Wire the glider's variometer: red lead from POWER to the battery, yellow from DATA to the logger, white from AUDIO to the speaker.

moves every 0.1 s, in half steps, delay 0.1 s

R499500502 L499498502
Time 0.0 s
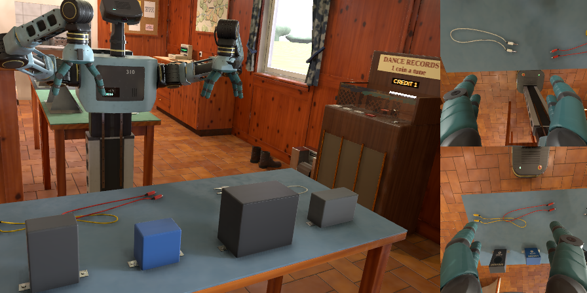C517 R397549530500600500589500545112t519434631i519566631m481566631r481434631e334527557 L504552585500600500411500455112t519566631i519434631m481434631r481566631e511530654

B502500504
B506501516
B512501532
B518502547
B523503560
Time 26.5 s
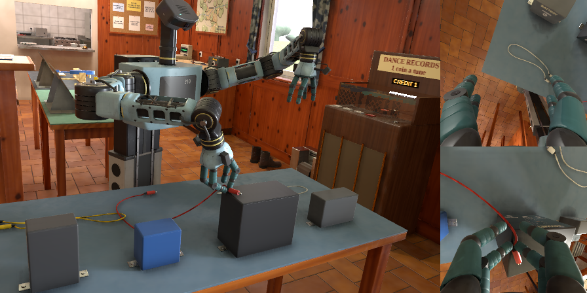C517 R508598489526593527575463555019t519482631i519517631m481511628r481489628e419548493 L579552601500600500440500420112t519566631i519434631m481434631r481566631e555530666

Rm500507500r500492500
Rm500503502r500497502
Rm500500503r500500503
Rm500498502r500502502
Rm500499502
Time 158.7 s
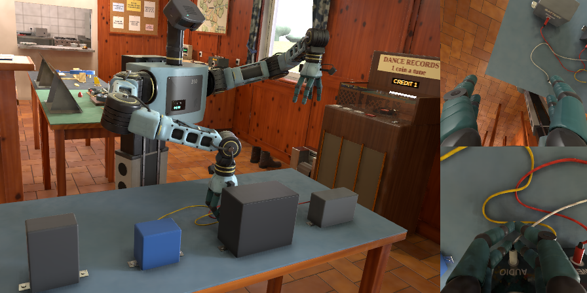C517 R509630508499600502588500548000t519496632i519507632m481507632r481490632e435556498 L585552603500600500439500421112t519566631i519434631m481434631r481566631e561530668

hold
hold
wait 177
R497500503t500510495i500484492m500483492r500516493
R499500502t500502497i500492495m500492495r500509495
R498500501t500491499i500505498m500504498r500497498
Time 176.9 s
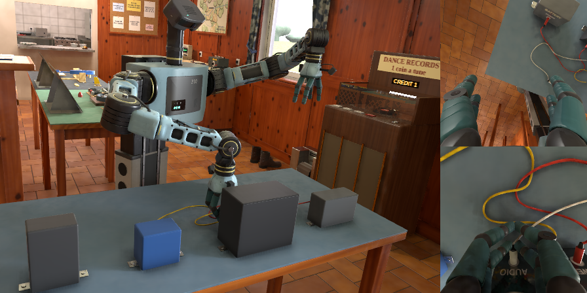C517 R509630508499600502588500548000t519496632i519507632m481508632r481490632e435556498 L585552603500600500439500421112t519566631i519434631m481434631r481566631e561530668

Rt500486500i500512499m500511499r500491499
Rt500488500i500512500m500511499r500490500
R497496503m500510499
R494480508m500504500r500497500
R492460517500502500500m500501500
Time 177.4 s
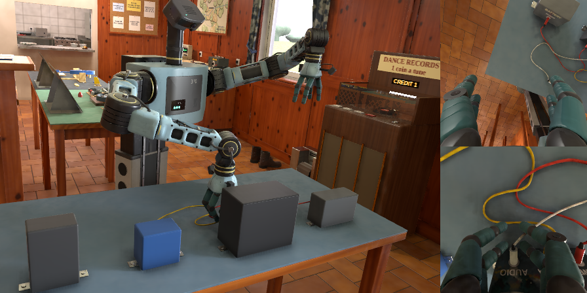C517 R509630508499600502588500548019t519482631i519517631m481519631r481481631e435556498 L585552604500600500439500421112t519566631i519434631m481434631r481566631e561530668

R490440532500514500500
R494432550502530499500m500499500
R498440571502550501500e508476500
R505452590504564501500e524482504
R513470604507574502500e537488506
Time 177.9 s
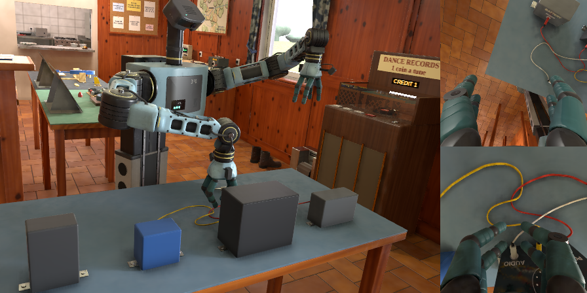C517 R507620514499600503593500536021t519481631i519519631m481519631r481481631e434553497 L585552603500600500439500421112t519566631i519434631m481434631r481566631e561530668

R518484611506578500500
R521492615506580500500
R521496615506580498500
R521498617508580498500
R521498617508580498500
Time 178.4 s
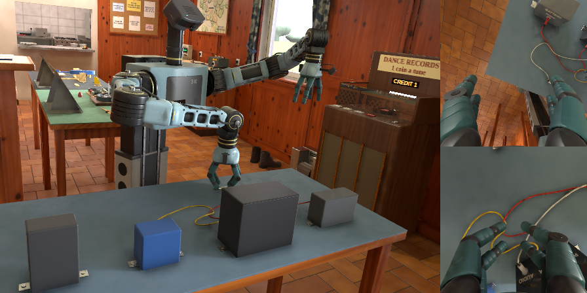C517 R511616535501600506599500485021t519481631i519519631m481519631r481481631e442552499 L585552603500600500439500421112t519566631i519434631m481434631r481566631e561530668

R521498615507582496500e563502523
R521496615507582496500
R521498615505582494500
R521498615505580494500
R519506615505580494500
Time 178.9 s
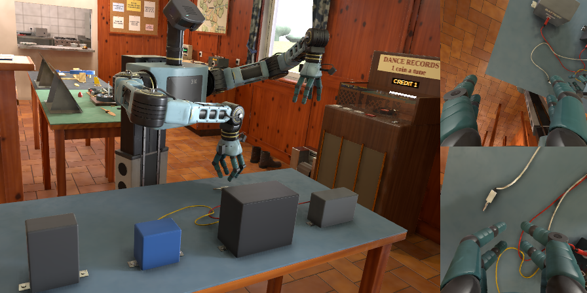C517 R515616558507599508577500436021t519481631i519519631m481519631r481481631e454552504 L585552604500600500439500421112t519566631i519434631m481434631r481566631e561530668

R519516609505578494500
R515536589505566494500
R510552564503552495500e547526539
R504558536501532496500
R499552517
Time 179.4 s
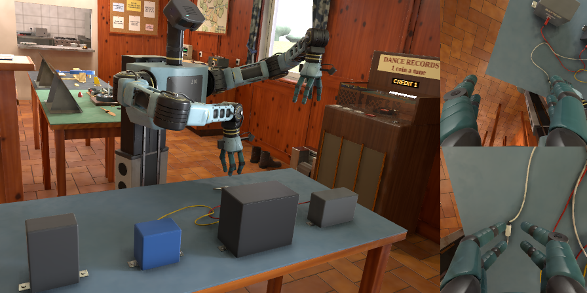C517 R519622579513599505535500406021t519481631i519519631m481519631r481481631e469557514 L585552604500600500439500421112t519566631i519434631m481434631r481566631e561530668

R497534503
R496518501501502498500
hold
hold
R498500499
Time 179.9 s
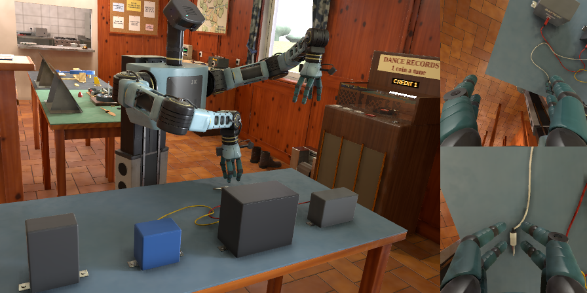C517 R520627580514599504531500405021t519481631i519519631m481519631r481481631e470559515 L585552604500600500439500421112t519566631i519434631m481434631r481566631e561530668

hold
hold
hold
R497498497
hold
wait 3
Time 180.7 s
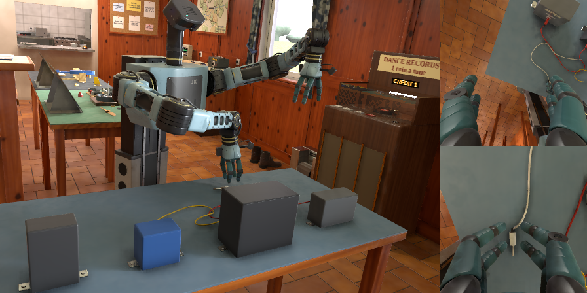C517 R520627579514599504531500405021t519481631i519519631m481519631r481481631e469559515 L585552604500600500439500421112t519566631i519434631m481434631r481566631e561530668

R496510501
R494522502
R495534504
R497540503
R497538503
R498534501
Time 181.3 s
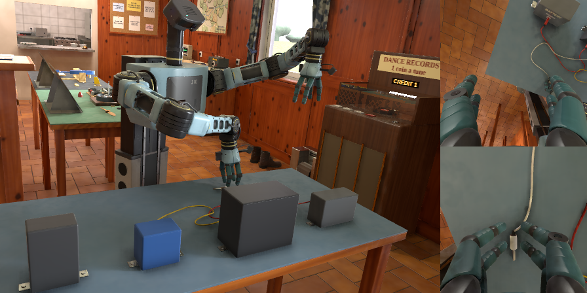C517 R519632580514599504531500405021t519481631i519519631m481519631r481481631e470561515 L585552604500600500439500421112t519566631i519434631m481434631r481566631e561530668

R498526501
R498518501
hold
hold
hold
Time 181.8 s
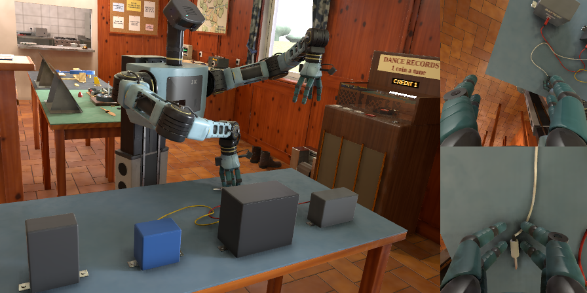C517 R519637580514599505531500405021t519481631i519519631m481519631r481481631e470564516 L585552604500600500439500421112t519566631i519434631m481434631r481566631e561530668

Rt500504500i500495500m500496500r500504500
hold
Rt500504500i500495500m500496500r500504500
Rt500504500i500495500m500496500r500505500
Rt500504500i500495500m500496500
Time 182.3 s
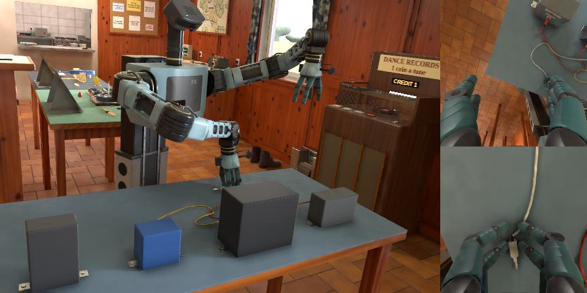C517 R519637580514599505531500405011t519486631i519514631m481515631r481484631e470564516 L585552604500600500439500421112t519566631i519434631m481434631r481566631e561530668

R498502499t500504500i500495500m500496500r500505500
Rt500504500i500495500m500501500r500501500
Rt500504500i500495500m500501500r500500499
Rt500504500i500495500r500500499
Rt500504500i500495500
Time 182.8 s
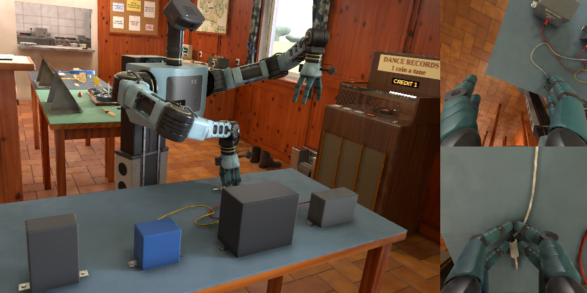C517 R519637580514599505531500405000t519492631i519507631m481514631r481485631e470564516 L585552604500600500439500421112t519566631i519434631m481434631r481566631e561530668

Rt500501499i500497498m500497499r500504499
Rt500502499i500495497m500495499r500505499
Rr500505499
Rt500503499i500495498m500495499r500505499
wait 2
R498496499
R498488499
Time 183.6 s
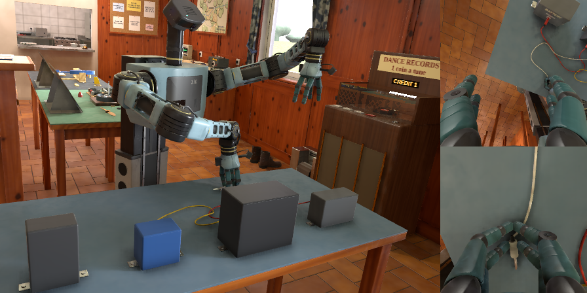C517 R519637580514599504531500405000t519493631i519505631m481513631r481486631e470564516 L585552604500600500439500421112t519566631i519434631m481434631r481566631e561530668

R498476499
R498466501
R496460501e501476496
R496462501
R496472501
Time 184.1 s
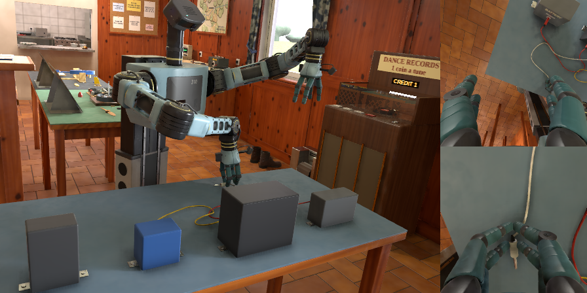C517 R519632580515599505531500405000t519493631i519505631m481513631r481486631e469562516 L585552604500600500439500421112t519566631i519434631m481434631r481566631e561530668

hold
R498492501
Rt500502499i500496498
R498498499
hold
R490494493500496500500
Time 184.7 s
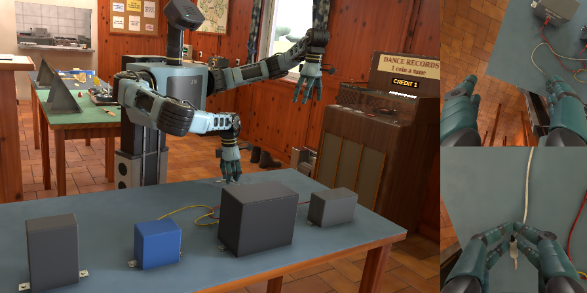C517 R519629580514599504531500405000t519493631i519505631m481513631r481486631e470560515 L585552604500600500439500421112t519566631i519434631m481434631r481566631e561530668

R478482481500490500500
R461470465500482500500
R443458448500476500500
R426458430500468500500
R411464413501464502500e383470432
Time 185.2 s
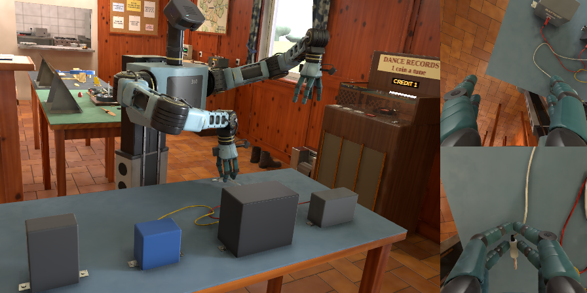C517 R514624574514599506540500408000t519493631i519505631m481513631r481486631e461557508 L585552604500600500439500421112t519566631i519434631m481434631r481566631e561530668

R399474402501460502500e361472436
R393484398501458502500e345478447
R391492396501456502500e332480459
R391496396499456502500
R392500394499456502500
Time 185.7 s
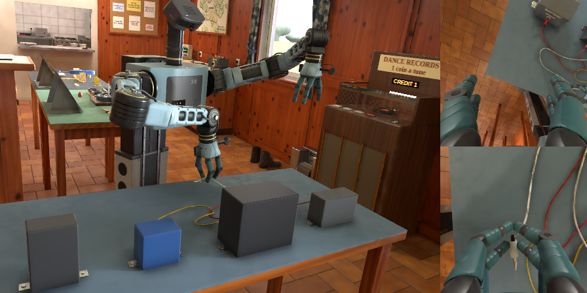C517 R497620557513599510561500421000t519493631i519505631m481513631r481486631e437553498 L585552603500600500439500421112t519566631i519434631m481434631r481566631e561530668

R398500390499456502500
R403500387499456504500
R409500380499456504500t500501499
R407500381499456502500i500497498
R402500385501456502500
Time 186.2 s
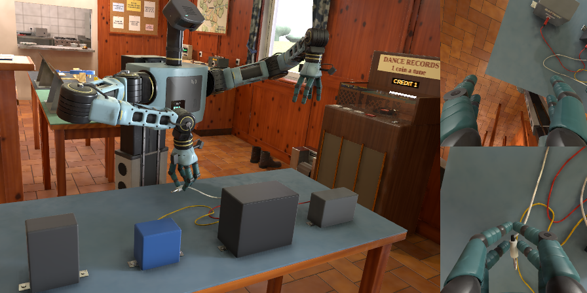C517 R478620535509599513581500442000t519492631i519505631m481513631r481486631e403552500 L585552603500600500439500421112t519566631i519434631m481434631r481566631e561530668

R394500393501458502500t500502499
R385498404499458502500
R378498410499458502500
R376498415499456502500e418506576
R379500412499456502500e434506567
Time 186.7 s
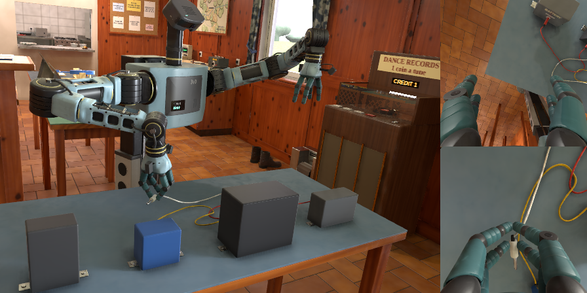C517 R458620514505599515595500467000t519492630i519506630m481513631r481486631e380552512 L585552603500600500439500421112t519566631i519434631m481434631r481566631e561530668

R384500407499456502500e450508556
R386500402499456502500
R389500397499456502500
R389500397499456502500
R391498396499456502500
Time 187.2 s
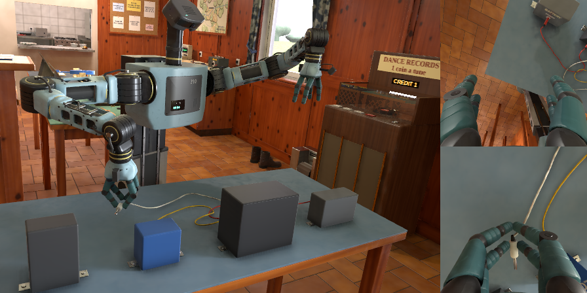C517 R434620494500599515600500499000t519492630i519506630m481513631r481486631e368553525 L585552603500600500439500421112t519566631i519434631m481434631r481566631e561530668

R389498397499456502500e499500502
R389498397499456502500e505504494
R391500396499456502500
R395504395497458503500
R409516399497466503500i500496498
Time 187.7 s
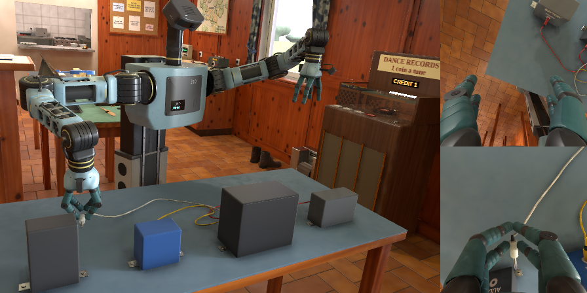C517 R413620473496599515596500529000t519492630i519506630m481513631r481486631e369553524 L584551603500600500439500421112t519566631i519434631m481434631r481566631e561530668

R433530411497478503500
R459540431
R482544451i500496499
R496534470
R500520485
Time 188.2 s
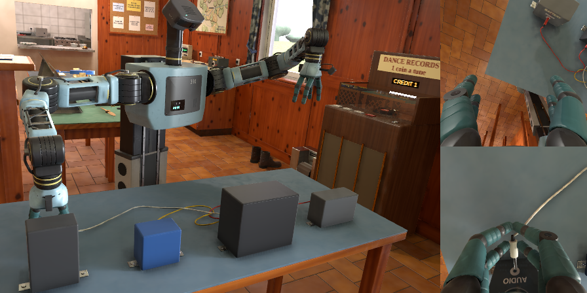C517 R403626458494599514592500540000t519492630i519505630m481513631r481486631e374553518 L584552603500600500439500421112t519566631i519434631m481434631r481566631e561530668

hold
hold
R499500502
hold
hold
R503498497500498500500
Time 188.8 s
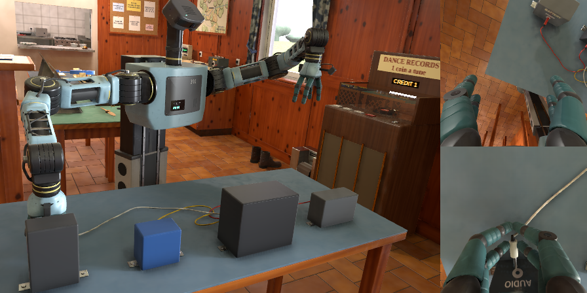C517 R403628456493599513592501540000t519492630i519505631m481513631r481486631e376553516 L584551603500600500439500421112t519566631i519434631m481434631r481566631e561530668

R507498494500496500500
R508498491
R506498492i500497498
R506498492
R505498494500500500500
